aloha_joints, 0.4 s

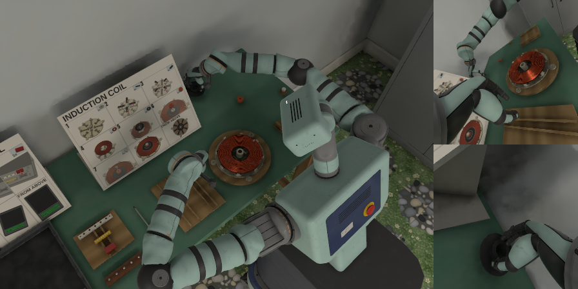R joints 112 33 -77 54 -121 65 -168, 769 -22 800, 0 0 -100, 94 35 0, 35, tips 12 14 104, 21 62 106, 5 62 105. L joints 38 103 7 137 131 -68 21, 428 214 878, -1 0 -100, -57 82 0, 15, tips 13 -20 105, 12 -59 105, 6 -37 62. Torso joints 68. Base. Camera -51 561 1960, 41 -35 -84, -65 -76 0
[0.662, 1.804, 0.118, 2.382, 2.279, -1.186, 0.367, 0.19, 0.013, -0.020, 0.105, 0.012, -0.059, 0.105, 0.006, -0.037, 0.062, 1.963, 0.580, -1.350, 0.942, -2.120, 1.141, -2.926, 0.44, 0.012, 0.014, 0.104, 0.021, 0.062, 0.106, 0.005, 0.062, 0.105, 0.068, 0.000, 0.000, 0.000]

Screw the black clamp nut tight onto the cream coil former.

[0.657, 1.803, 0.124, 2.382, 2.280, -1.188, 0.368, 0.19, 0.013, -0.020, 0.105, 0.012, -0.060, 0.106, 0.006, -0.037, 0.062, 1.986, 0.791, -1.333, 1.407, -2.205, 1.250, -2.759, 0.26, 0.014, 0.034, 0.099, 0.019, 0.050, 0.103, 0.005, 0.052, 0.102, 0.068, 0.000, 0.000, 0.000]
